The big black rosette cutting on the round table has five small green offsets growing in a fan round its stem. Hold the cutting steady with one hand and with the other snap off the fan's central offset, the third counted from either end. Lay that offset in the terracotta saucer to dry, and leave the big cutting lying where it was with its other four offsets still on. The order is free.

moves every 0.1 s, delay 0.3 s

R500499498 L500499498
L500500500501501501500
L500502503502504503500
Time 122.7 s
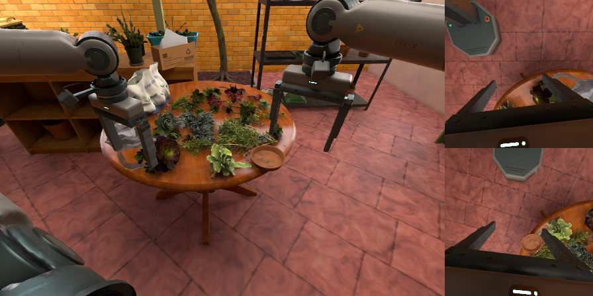C539 R549579360500600500414500551128e603519294 L440594359500600500414500551128e365519319

L501505508504508506500
R501499499 L502508512505512508500
L503510516507515511500
L504511519508517513500
L505512521508519514500
L506513522507520515500
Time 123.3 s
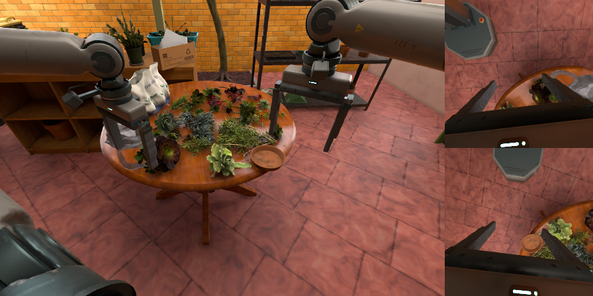C539 R549579360500600500414500551128e603519294 L440595362495600503417495556128e368516321

L506513523507520516500
L507513522506520517500
L507512522506519517500
R500499498 L508512522505519517500
L507512522504519518500
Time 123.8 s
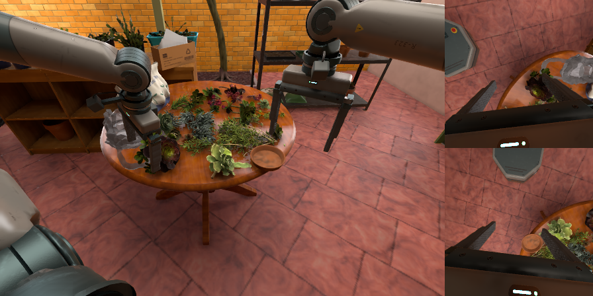C539 R549579360500600500414500551128e603519294 L441600370478596515436474573128e382504330

L508512522504518518500
L507512521503518519500e553501531
L507511521502517520500e547511532
L506511521501517520500e541520532
L505511522501516521500e539525532
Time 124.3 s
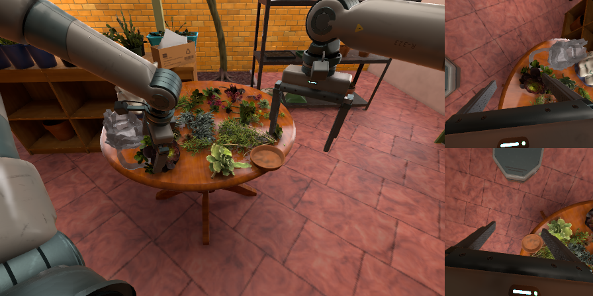C539 R549579359500600500414500551128e603519294 L443606379462588528465458583128e403496342

L504511522501516521500e537527530
L503511522500515522500e536529528
L502511522500514522500e538527525
L500511522499514522500e534530523
L497511522499513523500e533530521
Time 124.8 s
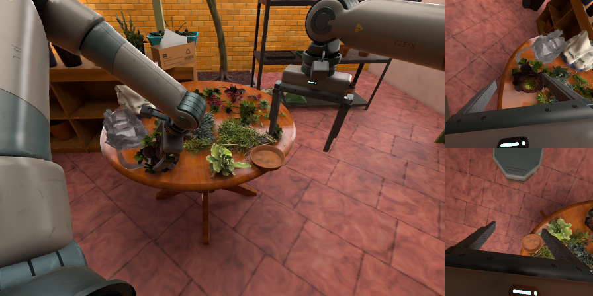C539 R548579359500600500414500551128e602519294 L445610388447575540497451587128e419502354

L494510521498512523500
L492509520498511523500
L491507518498510522500e530522513
L491506515498508519500e520522511
L491504511498506515500e510523509
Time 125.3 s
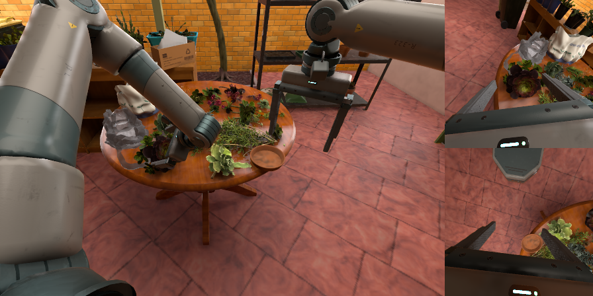C539 R548579359500600500414500551128e602519294 L445615397435558550527456586128e432513362

L493503508499505510500e505517506
Le503510503
L499499501
hold
hold
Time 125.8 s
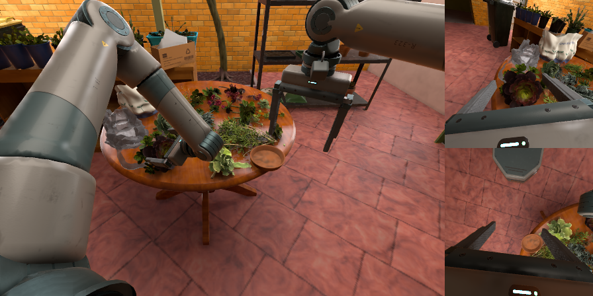C539 R548579359500600500414500551128e602519294 L441618403428543555545468583128e439521366

hold
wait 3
L500498497
hold
hold
L500498498
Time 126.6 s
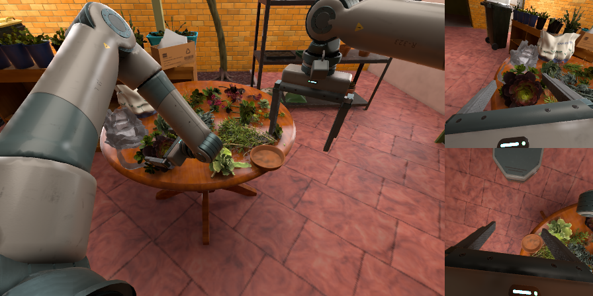C539 R548579359500600500414500551128e602518294 L441618404428541556547469582128e439521366

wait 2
L497501501
L494503505500499501500
L488507509
L484510513
L480512515
